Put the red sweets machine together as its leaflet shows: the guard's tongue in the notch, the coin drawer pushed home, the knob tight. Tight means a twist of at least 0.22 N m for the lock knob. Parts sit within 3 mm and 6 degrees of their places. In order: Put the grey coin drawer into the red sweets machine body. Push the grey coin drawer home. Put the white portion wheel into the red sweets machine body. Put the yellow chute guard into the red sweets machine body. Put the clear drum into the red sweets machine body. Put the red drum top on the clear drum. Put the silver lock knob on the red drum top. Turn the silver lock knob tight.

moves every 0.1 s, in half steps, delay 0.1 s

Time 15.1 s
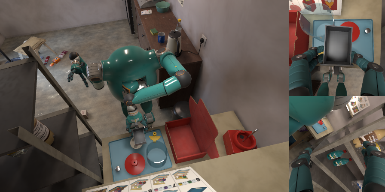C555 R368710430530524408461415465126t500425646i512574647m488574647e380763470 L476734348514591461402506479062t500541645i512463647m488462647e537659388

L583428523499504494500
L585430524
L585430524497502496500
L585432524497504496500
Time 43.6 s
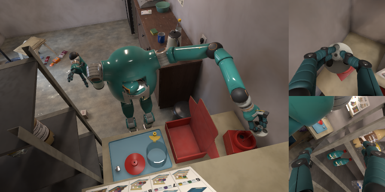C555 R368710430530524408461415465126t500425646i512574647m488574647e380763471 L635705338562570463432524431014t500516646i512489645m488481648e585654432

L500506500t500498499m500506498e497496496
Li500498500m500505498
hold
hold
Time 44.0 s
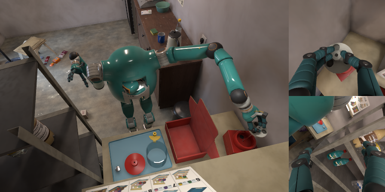C555 R368710430530524408461415465126t500425646i512574647m488574647e380763470 L635707338562570463432524431017t500518646i512486646m488482647e585653432

L500506500502500502500t500494498i500502500m500507498
L500516500503500506500t500492497i500504499m500509497
L502532498505500507500t500491497
L502548498505500507500t500493497
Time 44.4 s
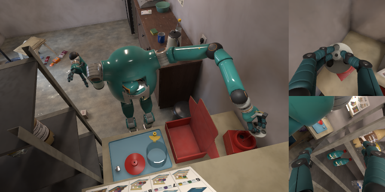C555 R368710430530524408461415465126t500425646i512574647m488574647e380763470 L635708338560571464432523431016t500517646i512487646m488482647e585654431

L502564500505500507500t500494498m500508498
L502572500503500506500t500495499i500499500
L502580500505500507500t500496499m500508498
L502588500508500511500m500507498
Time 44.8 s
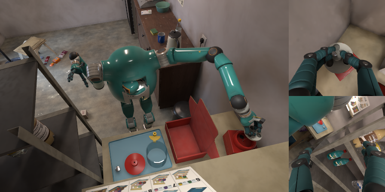C555 R368710430530524408461415465126t500425646i512574647m488574647e380763470 L635721338557575467430522432014t500517645i512489645m488482647e586659428

L502592498506500511500t500496499i500498501m500506498
L502590498505500507500t500497499e495536472
L502578500t500498499i500498501m500505498
L500562498
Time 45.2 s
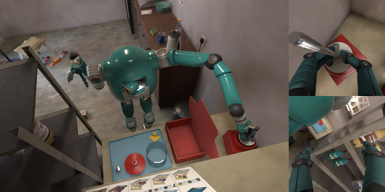C555 R368710430530524408461415465126t500425646i512574647m488574647e380763470 L635741338551581471429521433016t500517646i512487646m488482647e585667422

L500542500m500504499
L500520500t500496499m500505499
L500506500t500494498i500502499m500507498
Lt500493498m500508498
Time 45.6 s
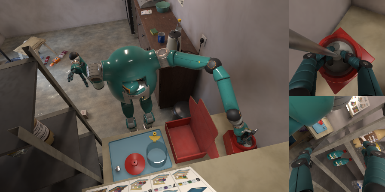C555 R368710430530524408461415465126t500425646i512574647m488574647e380763470 L636750338551581471429521433017t500518646i512486646m488482647e585671420

Lt500494498
Lt500495499m500507498
Lt500497499m500505498
L500500500t500499500m500502500
L500498500t500501500i500499500m500499500
L498490502t500502500i500497500m500498500
L493482505t500504500i500496501m500497500
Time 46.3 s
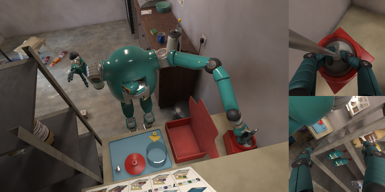C555 R368710430530524408461415465126t500425646i512574647m488574647e380763470 L635750338551581471429521433016t500517646i512488645m488481648e585671420

L484466511t500504500i500495501m500496500
L476452514t500506500i500492501m500496500
L472446517i500492500m500497499
L472448515i500493500m500499499
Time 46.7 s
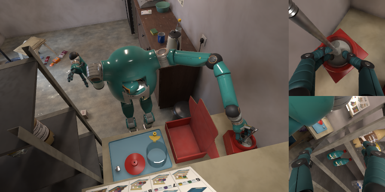C555 R368710430530524408460415465126t500425646i512574647m488574647e380763470 L631742340551581471429521433028t500523646i512481647m488476648e586666424

L480460512i500496500
L489474506
L496488503
L498496500
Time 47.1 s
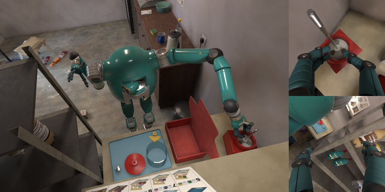C555 R368710430530524408461415465126t500425646i512574647m488574647e380763470 L628734342551581471429521433032t500525646i512476646m488476647e587661429

hold
hold
L496490503t500504500i500496500m500496500
L491476506t500505500
L481456509e497474519
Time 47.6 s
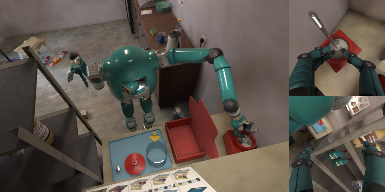C555 R368710430530524408461415465126t500425646i512574647m488574647e380763470 L627733342551581471429521433033t500526646i512475646m488475647e587660429

L472438513498498500500m500498500e496466523
L460420515498496500500
L450412515500494500500
L441408512500492500500
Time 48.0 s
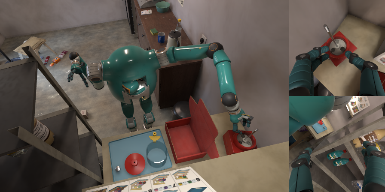C555 R368710430530524408461415465126t500425646i512574647m488574647e380763470 L621720345552580471430520431041t500530646i512472646m488472647e586654434

L437410511498490500500
L431416510498488498500
L424420509498486498500e472460490
L418426508498486498500e465454486
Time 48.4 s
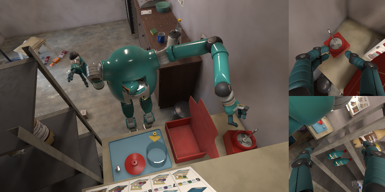C555 R368710430530524408461415465126t500425646i512574647m488574647e380763470 L610703347554580472434519427041t500530646i512472646m488471647e583647437

L414432506500486498500
L408440507500486498500
L404454508500486498500
L398468509499488496500
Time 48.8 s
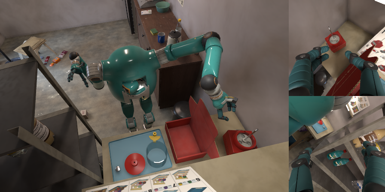C555 R368710430530524408460415465126t500425646i512574647m488574647e380763470 L589686349558578478443520420041t500530646i512472646m488471647e576638434

L394482510499488496500
L392500510499486496500e445470465
L394518512499486496500e438472460
L398534511500486498500
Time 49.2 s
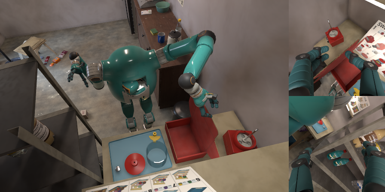C555 R368710430530524408461415465126t500425646i512574647m488574647e380763470 L567682351563576483452520415041t500530646i512472646m488471647e566631427

L403546512500486498500
L409560511502488498500
L413568511502488498500
L417574512500488498500
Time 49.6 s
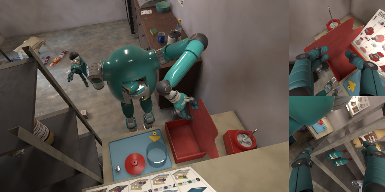C555 R368710430530524408461415465126t500425646i512574647m488574647e380763470 L546691353566574489461522410041t500530646i512472646m488471647e553629416

L423580513500488498500
L427584512500486498500
L431586512500486498500e432532446
L433590511500488498500
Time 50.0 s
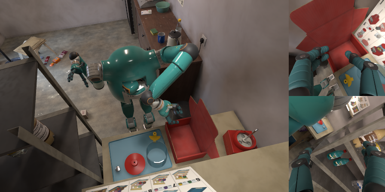C555 R368710430530524408461415465126t500425646i512574647m488574647e380763470 L529708356569572495471522407041t500530646i512472646m488471647e540634403

L437590511500488498500
L439594510500488500500
L441592510500488500500
L441594510500488500500
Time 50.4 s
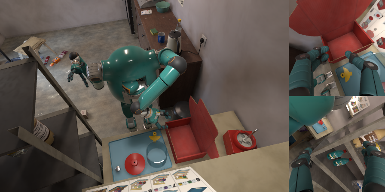C555 R368710430530524408461415465126t500425646i512574647m488574647e380763470 L515727359571571502480522405041t500530646i512472646m488471647e526645392

L443596510500488498500
L444596507500490498500
L446594507500492500500
L452582506
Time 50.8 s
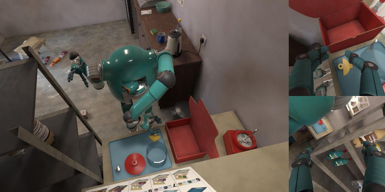C555 R368710430530524408461415465126t500425646i512574647m488574647e380763470 L504745361572569508488523403041t500530646i512472646m488471647e513661384

L460568505498498500500
L472548501
L482532501
L492514499
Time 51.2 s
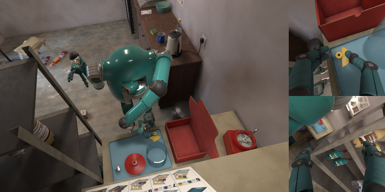C555 R368710430530524408461415465126t500425646i512574647m488574647e380763470 L495762362572569510492522403041t500530646i512472646m488471647e504674382

hold
L500500500
hold
hold
L506510499
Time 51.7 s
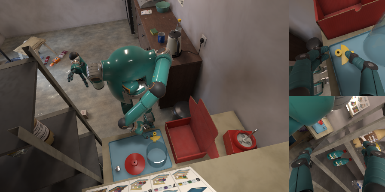C555 R368710430530524408461415465126t500425646i512574647m488574647e380763470 L493765362571569509491522403041t500530646i512472646m488471647e503676382

L512522498
L518538499
L522546500
L520542501
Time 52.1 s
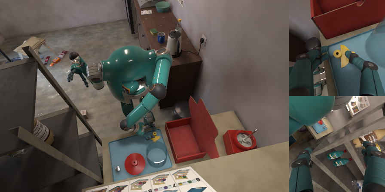C555 R368710430530524408461415465126t500425646i512574647m488574647e380763470 L496771362571569509491522403041t500530646i512472646m488471647e504679382

L514528502
L506514501
hold
hold
